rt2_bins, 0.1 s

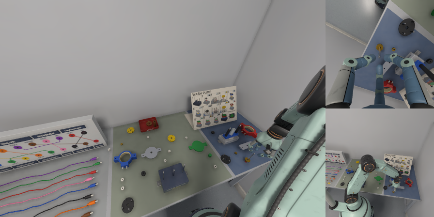R 183 -415 127, 0 0 -100, 100 -1 0, 23, tips 0 -20 147, 17 10 147, -17 9 147. Base. Camera 52 183 700, 73 -24 -64, -32 -95 0

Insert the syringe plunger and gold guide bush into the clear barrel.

0 128 128 127 128 128 128 215 128 128 128 128 128 128 128 128 128 128 128 128
